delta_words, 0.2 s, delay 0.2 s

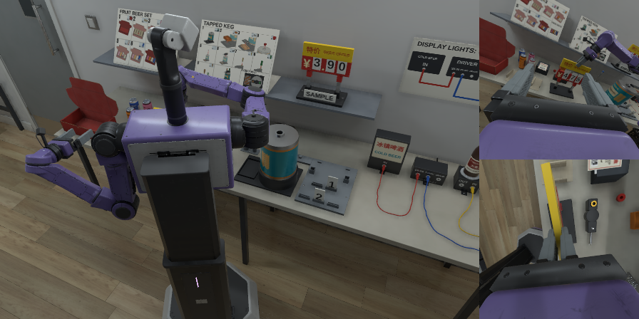R -347 930 1405, -31 95 10, 33 1 94, 12. L -660 822 1114, 39 7 92, 91 -20 -37, 94. Base. Camera 1977, -3 66 75, 100 4 0

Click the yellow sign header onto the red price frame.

R down 6 close 12 L right 0 B500500500
